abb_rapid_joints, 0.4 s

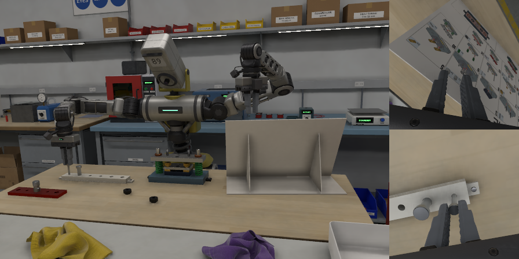R joints 115 81 -114 112 -86 89 29, 371 -384 76, 0 0 -100, 2 -100 0, 14. L joints 163 70 -131 100 -63 115 -112, 334 395 296, 0 0 -100, -66 75 0, 19. Torso joints 392. Base. Camera 1564 522 467, -95 -27 -19, -26 96 -4
T_ROB_R: MoveAbsJ [115.2,80.8,-114.0,112.1,-85.9,89.4,29.4], vmax, fine, tool0;
T_ROB_R: g_MoveTo 13.6;
T_ROB_L: MoveAbsJ [163.5,69.6,-131.4,99.7,-63.4,115.0,-111.8], vmax, fine, tool0;
T_ROB_L: g_MoveTo 19.4;
Set_torso [391.9];
Set_base [0.0,0.0,0.0];

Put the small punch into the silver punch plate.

T_ROB_R: MoveAbsJ [127.1,76.7,-111.5,111.5,-76.8,100.8,33.5], vmax, fine, tool0;
T_ROB_R: g_MoveTo 0.0;
T_ROB_L: MoveAbsJ [163.4,69.7,-131.4,99.7,-63.4,115.0,-111.8], vmax, fine, tool0;
Set_base [-0.1,0.0,0.0];
